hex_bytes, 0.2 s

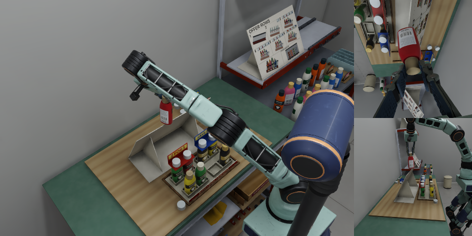R -96 801 944, 25 87 43, -86 -1 52, 29. Base. Camera 1239, -4 70 71, 100 6 0

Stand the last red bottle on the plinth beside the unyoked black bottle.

81B5808E79B77FCB0DFFF800800800
